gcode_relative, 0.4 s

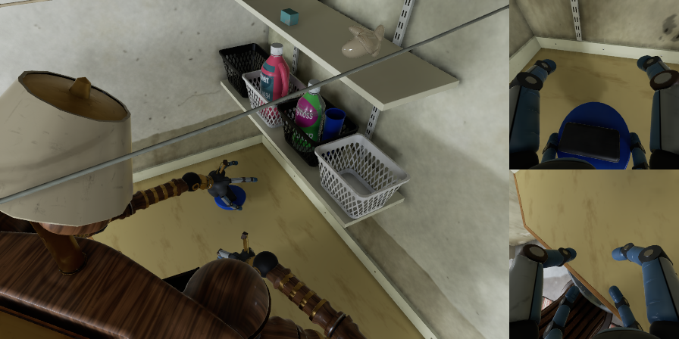R 504 -85 161, 27 53 -81, -17 -80 -58, 94, tips 0 -57 179, 57 0 179, 0 57 179, -56 0 179. L 947 49 153, 68 -47 -56, -7 -81 59, 195, tips 0 109 178, 101 0 182, 3 -118 174, -117 3 174. Camera -179 -361 1395, 69 20 -69, 30 -95 2

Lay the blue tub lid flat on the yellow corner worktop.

T1 G91 G1 X0.8 Y0.4 Z-19.2 A0.0 B0.0 C0.0 S93.8
T2 G91 G1 X0.0 Y-0.2 Z-19.2 A0.0 B0.0 C0.0 S191.5
